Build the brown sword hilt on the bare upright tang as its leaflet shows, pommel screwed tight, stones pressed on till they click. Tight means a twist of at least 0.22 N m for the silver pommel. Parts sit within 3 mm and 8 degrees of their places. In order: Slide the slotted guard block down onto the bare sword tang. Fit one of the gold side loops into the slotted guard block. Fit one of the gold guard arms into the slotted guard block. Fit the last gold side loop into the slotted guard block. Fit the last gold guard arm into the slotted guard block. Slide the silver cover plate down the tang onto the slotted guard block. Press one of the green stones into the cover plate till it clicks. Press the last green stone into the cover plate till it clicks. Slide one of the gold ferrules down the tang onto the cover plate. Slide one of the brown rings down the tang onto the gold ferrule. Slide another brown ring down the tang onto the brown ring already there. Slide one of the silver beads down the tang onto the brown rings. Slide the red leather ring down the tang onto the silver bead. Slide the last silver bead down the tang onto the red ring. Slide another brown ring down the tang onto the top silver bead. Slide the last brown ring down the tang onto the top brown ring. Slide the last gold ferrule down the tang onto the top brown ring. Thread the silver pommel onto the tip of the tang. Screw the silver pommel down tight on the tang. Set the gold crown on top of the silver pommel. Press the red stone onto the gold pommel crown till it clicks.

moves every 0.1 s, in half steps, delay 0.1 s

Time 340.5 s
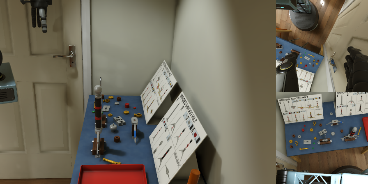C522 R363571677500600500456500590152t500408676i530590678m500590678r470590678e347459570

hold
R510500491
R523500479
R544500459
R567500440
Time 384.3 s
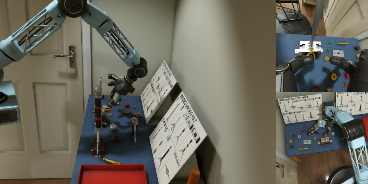C522 R467662628446581525508476597044t500465658i530622659m500532660r470616664e428526578

R482494599491560477500r500505496e426442538
R468510596488560475500r500505496e421446549
R455520593486560475500e421452551
R449528579485558479500r500505496e429464550
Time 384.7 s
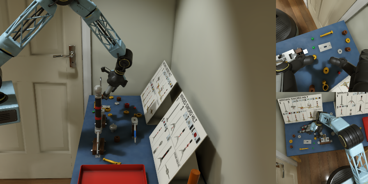C522 R464662649473590535544479587044t500465658i530622659m500532660r470621660e415516586

R448530565485554483500e435474552
R449530557485548485500e443484553
R455530549485542487500e451492553
R460530538487536491500r500502498e455500555
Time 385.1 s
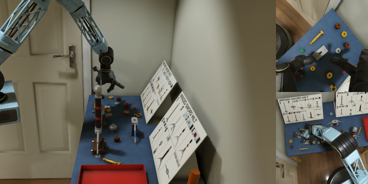C522 R454668663496595530571482568044t500465658i530622659m500532660r470623658e402510597

R462528532488534493500e452504561
R464526530488534493500e446506567
R466526530488534493500e442510574
R469528526488534495500e439516578
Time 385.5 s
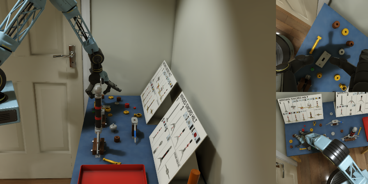C522 R448673669506597523584483551044t500465658i530622659m500532660r470623659e393511609

R469528524486536495500e435522580
R473530522486538495500e433528580
R475532518484544497500e435536580
R483528513486542497500e448534567
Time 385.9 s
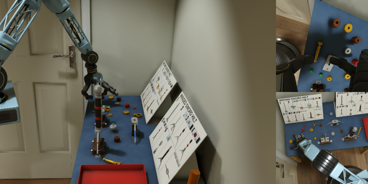C522 R441680674514599510595484525044t500465658i530622659m500532660r470623659e381515625

R490518507488532499500e471524544
R498508500494518498500e487514523
R500504498e494506508
Re498502502
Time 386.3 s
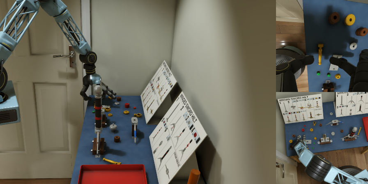C522 R440683675516599501599484506044t500465658i530622659m500532660r470623659e374520634

R500500500
hold
R500508500t500501500i500503497m500497500r500502498
R502520500498500500500t500505500m500495500
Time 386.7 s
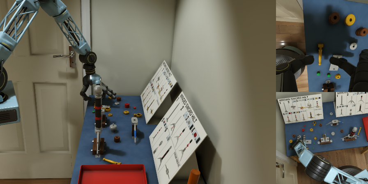C522 R440683676516599501598484507044t500465658i530622659m500532660r470623659e374521634

R502530502t500507500
R502532502i500503497m500495500
R500528500t500505500m500495500
R500524498
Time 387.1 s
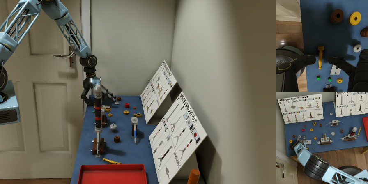C522 R440689676516599500599484507034t500470658i530622660m500527660r470622660e375524637

R500520500t500503500
R500512500t500499500
R500506500t500501499i500501499m500496499r500501499
R500504498t500502499i500496503m500494498r500496504
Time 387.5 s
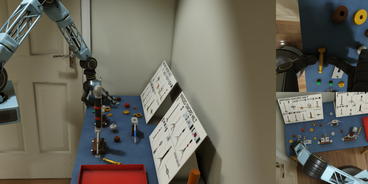C522 R440693676516599500599484507027t500473658i530621660m500524660r470622660e377527639

R500504498t500502499i500493506m500494498r500492506
Rt500501501i500505496m500502501r500504496
Ri500507495
Rt500502502i500509492m500499502
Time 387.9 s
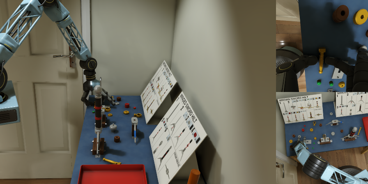C522 R440693676516599500599484507022t500475656i530618663m500520659r470619662e377527639

Rt500504501m500496501
Rt500505501
Rt500505501m500495500
Rm500495500
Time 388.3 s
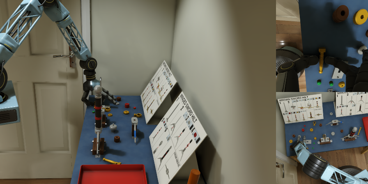C522 R440693676515599500599485507017t500478657i530624658m500518660r470624657e377527639

Rt500503501m500495500
Rt500503501m500495500
Rt500503500m500495499
Rt500499500m500499499
Rt500500499i500498502m500497498r500498502
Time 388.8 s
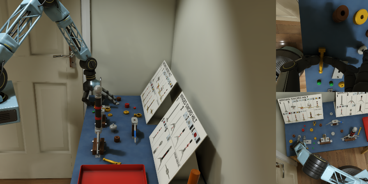C522 R440693676516599500599484507007t500482658i530624657m500512661r470624657e377527639

Rt500501499i500493506m500495497r500494505
Rr500493506
Rt500502499i500492506r500492506
Rt500503499i500492506r500492506
R500498500i500492506r500492506
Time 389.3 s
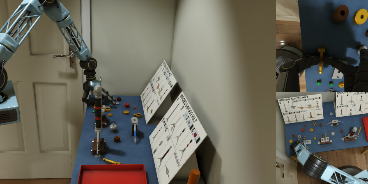C522 R440693676516599500599484507006t500482657i530619662m500511660r470619662e377527639

R500492500i500492505r500492505
R500480500i500493504m500495498r500492505
R500466498
R500442496i500496502r500496503
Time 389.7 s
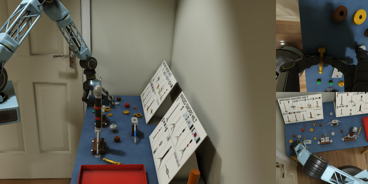C522 R440691676516599500599484507006t500482657i530608669m500511660r470608669e377526638

R499416490
R499396478502500500500
R500386466t500504499i500496503m500494498r500496502e475424419
R499382456502500502500i500494504r500496502e475424409
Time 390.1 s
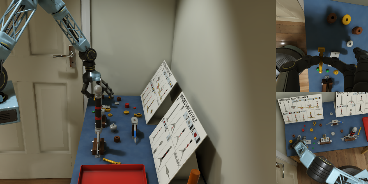C522 R440675674516599501598484507005t500482657i530604671m500511660r470605672e371515630

R501378444502498502500i500493504r500495502
R500378432502498502500t500504498m500494497r500495502
R503380422502500502500r500495502
R505386414502500502500i500497501r500496502
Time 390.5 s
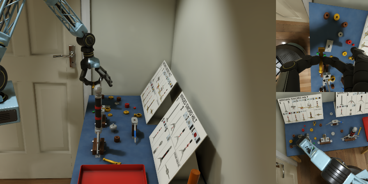C522 R439650662516599504598484507005t500483658i530598675m500511661r470599674e365499609

R506394403502500502500
R510404393502498502500
R515420385
R519440379500500500500
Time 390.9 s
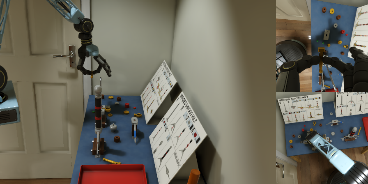C522 R440628643515599507598484507005t500483658i530595676m500511661r470595676e356488584

R523468380
R525498388
R530532402
R531562418
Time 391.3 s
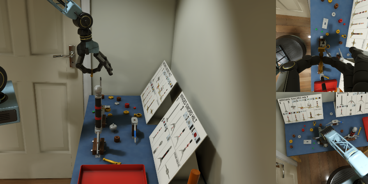C522 R444619621516598508598484507005t500483658i530595676m500511661r470595676e352484567

R534592434494500500500
R533614450492500500500
R532626472492500498500
R527624488494502498500
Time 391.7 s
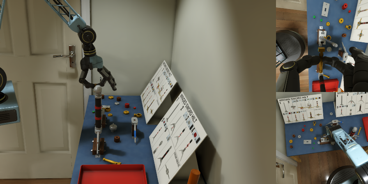C522 R451638604514599505599485508005t500483658i530595676m500511661r470595676e363487576

R520610501494502498500
R515590509
R509564510498500496500
R504540508
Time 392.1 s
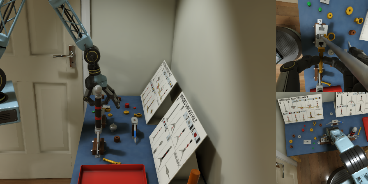C522 R456661603514599500599486508005t500483658i530595676m500511661r470595676e381497590

R500518504
hold
R500500500500500500500
hold
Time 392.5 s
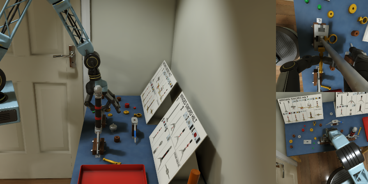C522 R456666603516599500598485508005t500483658i530595676m500511661r470595676e385499593

hold
R500504500500502502500
R498508502500502504500
R500512502
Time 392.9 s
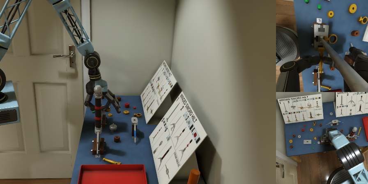C522 R456666604515599500599485507005t500483658i530595676m500511661r470595676e385500593

R500510500
R500506498
R500504500
R502502500
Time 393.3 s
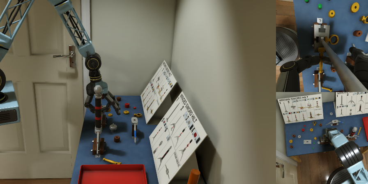C522 R456669604514599500599487507005t500483658i530595676m500511661r470595676e387501594

R502502500
hold
R500502500
R498502500
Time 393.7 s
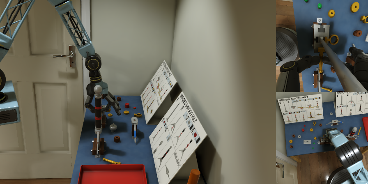C522 R457669604514599500599486507005t500483658i530595676m500511661r470595676e388501594

hold
R496500500
R498502500
hold
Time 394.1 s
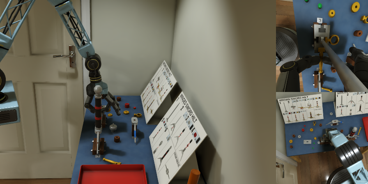C522 R456669604514599500599486507005t500483658i530595676m500511661r470595676e388501594

R502502500
R502502500
R500504500
hold
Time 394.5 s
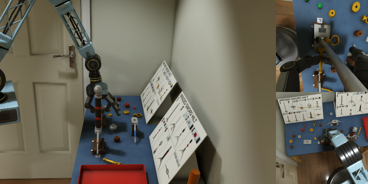C522 R456670604514599500599486507004t500483658i530595676m500510661r470595676e388501594

hold
hold
R500502500500500502500
R500504500
R502506500502500504500
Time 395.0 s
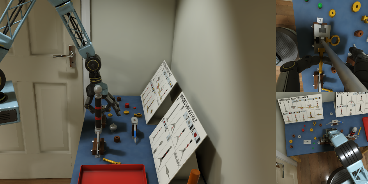C522 R456670604513599500599487507004t500483658i530595676m500511661r470595676e389502594

R502506500
R502504498
R500504500
R498504500
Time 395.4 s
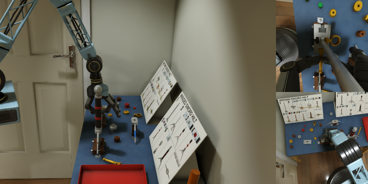C522 R456672604511599501599489507004t500483658i530595676m500510661r470595676e391502593

R500506500
hold
hold
hold
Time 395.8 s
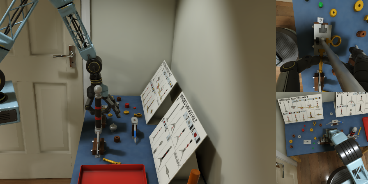C522 R456673604511599501599489507004t500483658i530595676m500511661r470595676e392503594

Rt500502499m500497498
Rt500500499m500499500
Rt500499500m500501500
hold
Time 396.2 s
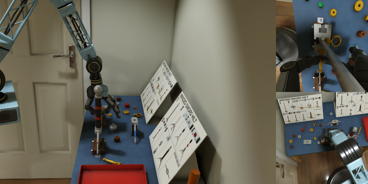C522 R456673604511599501599489507005t500482658i530595676m500511661r470595676e392503593

Rt500498500m500502500
Rm500502500
Rt500495500i500502499m500506500r500502499
Rt500492500i500515492m500510500r500515492
Rt500492500i500520489m500510499r500517491
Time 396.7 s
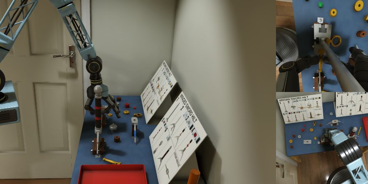C522 R456673604511599501599489507009t500481658i530595676m500513661r470595676e392503594

Rt500495500i500520488r500519488
Rt500499500i500516489r500516489
Ri500511491r500513490
hold
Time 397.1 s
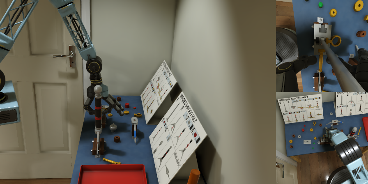C522 R456673604511599501599488507026t500474658i530617664m500523660r470616664e392503594

Ri500503497
Rr500502498
Ri500503497
Ri500503497
Rr500503497
Ri500503497r500503497
